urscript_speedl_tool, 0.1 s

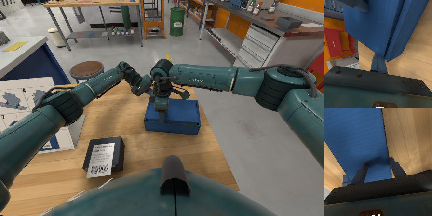R 4 431 372, 1 100 3, -11 3 -99, 63. L -28 460 510, 70 71 -6, -71 70 8, 0. Base. Head 4 47. Camera 530, 0 73 68, 100 0 0

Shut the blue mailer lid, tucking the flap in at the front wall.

speedl(in_tool([0.003, -0.006, 0.056, -0.36, 0.00, 0.00]), a=5) # right
rq_move(110) # right
speedl(in_tool([0.000, 0.000, 0.000, 0.00, 0.00, 0.00]), a=5) # left
rq_move(254) # left
set_base([0.000, 0.000, 0.00])
set_head([0.00, 0.00])
